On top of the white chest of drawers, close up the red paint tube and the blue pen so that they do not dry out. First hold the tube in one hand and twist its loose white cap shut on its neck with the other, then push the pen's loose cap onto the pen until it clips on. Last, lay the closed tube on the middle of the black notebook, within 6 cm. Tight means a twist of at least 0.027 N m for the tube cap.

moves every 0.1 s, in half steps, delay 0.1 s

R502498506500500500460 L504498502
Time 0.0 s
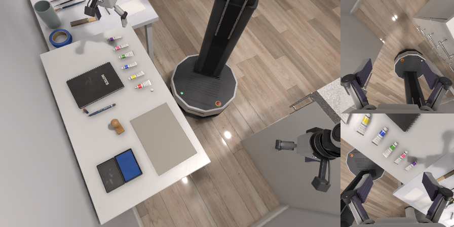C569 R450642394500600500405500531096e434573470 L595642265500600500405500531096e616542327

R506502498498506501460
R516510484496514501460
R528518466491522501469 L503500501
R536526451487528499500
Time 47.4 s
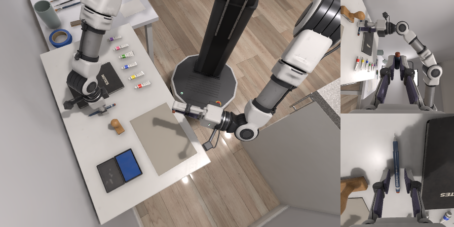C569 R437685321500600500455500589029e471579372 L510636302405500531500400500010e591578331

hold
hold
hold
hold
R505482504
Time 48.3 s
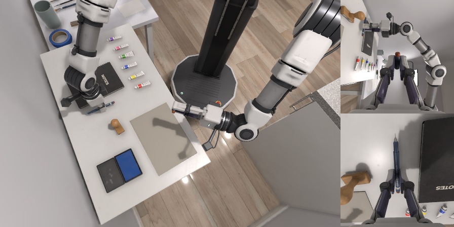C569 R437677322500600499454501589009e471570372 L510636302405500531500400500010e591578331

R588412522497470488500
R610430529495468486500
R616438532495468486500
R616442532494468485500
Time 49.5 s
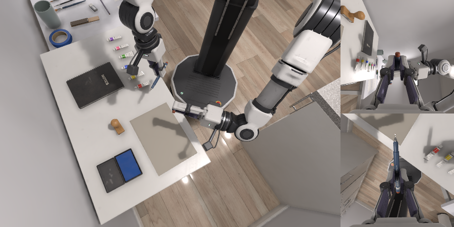C569 R499638337525596491414527543009e497517381 L510636302405500531500400500010e591579331

R587480479493480490500
R559492466494488492500
R526496463
R499498467498498497500
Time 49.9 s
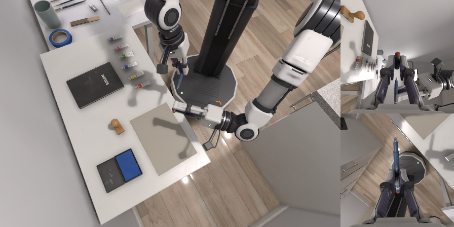C569 R517633333532594490410533529009e515515378 L511636302405500531500400500010e591579331

R491500472
R493500478
R498498482
R499498488
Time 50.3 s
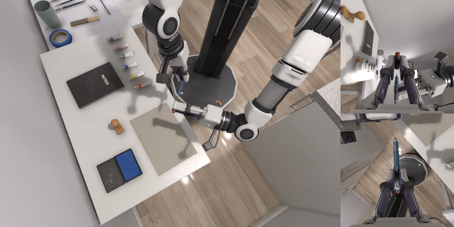C569 R515633328533594490411534529009e514517376 L510636302405501531499400500010e591578331

hold
hold
hold
hold
hold
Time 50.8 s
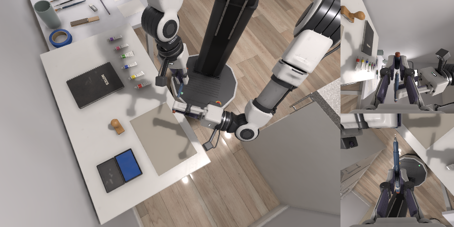C569 R515633326533594490411534529009e513518376 L510636302405500531500400500010e591578331

hold
R501500502
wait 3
R504498495500502500500
R504498488500504500500
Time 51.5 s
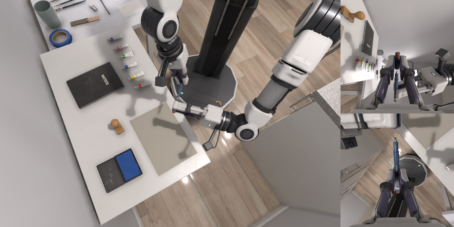C569 R515634326533594490411534529009e513518376 L510636302405500531500400500010e591578331

R500500483
R499500484
R498498487
R499498491498500501500
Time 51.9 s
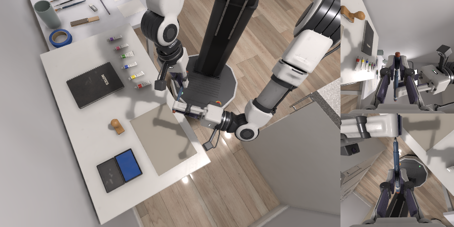C569 R514634322532594489411534530009e513520374 L510636302405500531500400500010e591578331

R498498494
R499498496
R499498496
R501498494
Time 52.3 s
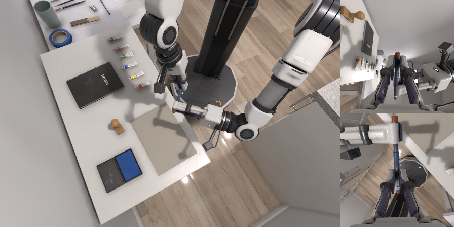C569 R514634320532594489411534530009e513520374 L510636302405500531500400500010e591578331

R499498496
hold
hold
hold
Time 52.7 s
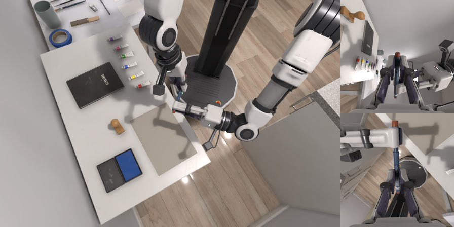C569 R513634319532594489411534530009e512521374 L510636302405500531500400500010e591578331

R501498497
R499498491
R499500488
R498498489
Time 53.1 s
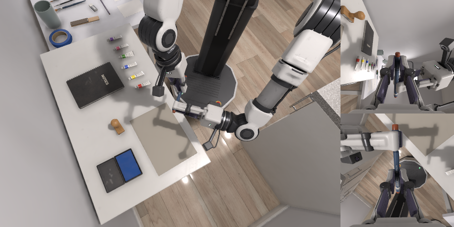C569 R513634318532594489411534530009e512522373 L510636302405500531500400500010e591578331

R499498491
R498498489
R498498489
hold
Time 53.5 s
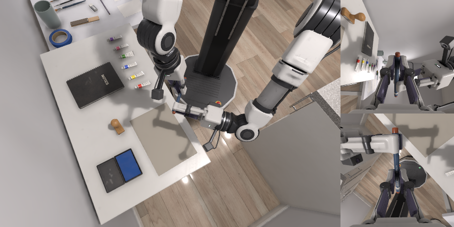C569 R513634316533594490411534530009e512523372 L510636301405501530499400500010e592579331

R497498492
R498498494
R500498500
R503498505
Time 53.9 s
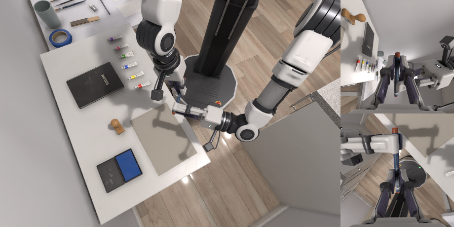C569 R512634316533594490411534530009e511523372 L510636301405501530499400500010e592579331

R503498508
R504498509
hold
hold
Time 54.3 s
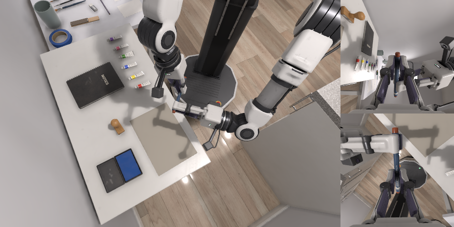C569 R513634317532594489411534530009e512522373 L510636302405500531500400500010e591578331

hold
R505498507
R505498511
R505498507
R501498497
R498498489
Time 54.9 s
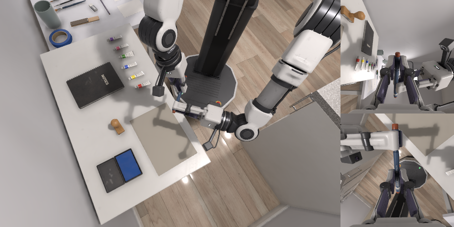C569 R513634318532594489411534530009e512521373 L510636302405500531500400500010e591578331

R498498489
R498498489
R497498488
R498498489
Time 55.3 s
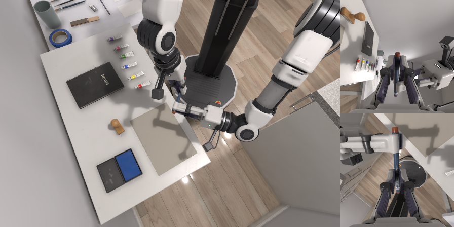C569 R513634317532594490411534530009e512523372 L510636301405501531500400500010e592579331

R498498489
hold
hold
R500498500
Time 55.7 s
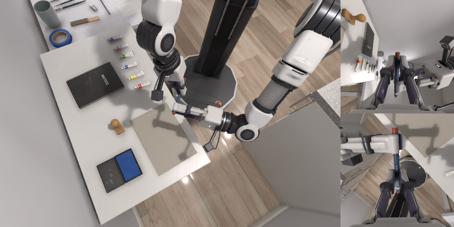C569 R512634316533594490411534530009e511523372 L510636301404501530499400500010e592579331

R504498509
R505498511
R505498511
hold
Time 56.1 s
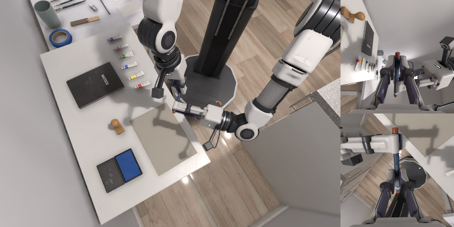C569 R513634317532594489411534530009e512522373 L510636302405500531500400500010e591578331

hold
hold
R502498503 L501498502500500500520
R502498503
R501498502
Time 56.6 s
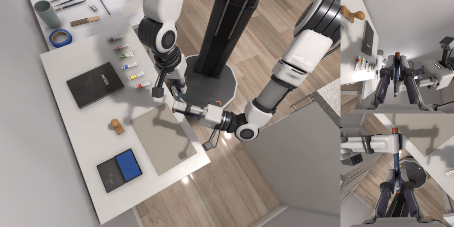C569 R513634318532594489411534530009e512522373 L510636302405500531500400500025e591578331

hold
hold
hold
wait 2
R475498513 L528494495
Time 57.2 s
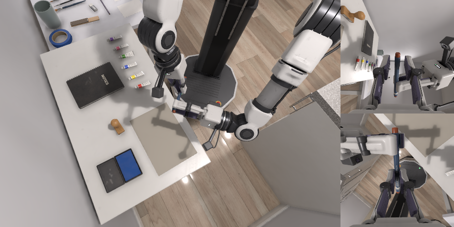C569 R513634317532594489411534530009e512522373 L510636302405500531500400500030e591578331

R441500521500502500500 L556490486500500500540
R409508526505512504500 L581488476500500500540
R390522524511522509500 L593486473500500500540
R380540517513530513500 L602484469500500500540
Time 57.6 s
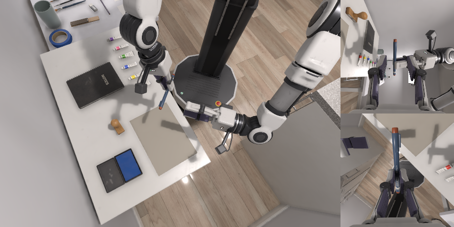C569 R500635321531594489412533535009e501522375 L521635298405501530499400500055e596575328

R379552508515534514500 L602484469500502500529
R380560502516536516500 L591486474
R384564500515538519500 L577488478
R385566499512538518500 L562490484
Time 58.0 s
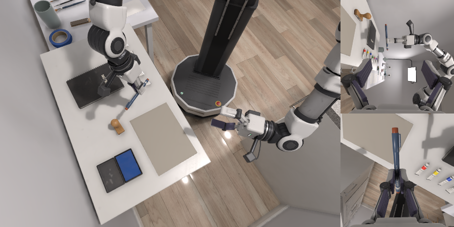C569 R475646322522597493421522557009e484532376 L540632292405501530499400500096e608570323

R384566500511538519500 L550492488
R385566499508538519500 L528494495
R390570498508538519500 L512496499
R402578499508536519500
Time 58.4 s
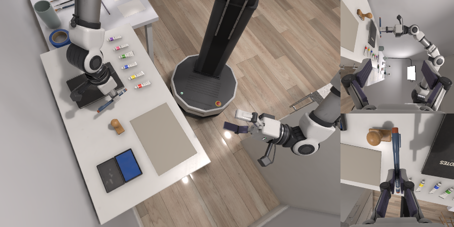C569 R452659322510599497437509577009e474548375 L548631289405501531499400500096e615569320

R420584499505534518500
R451586500502524513500
R478578500501514509500
R496564501
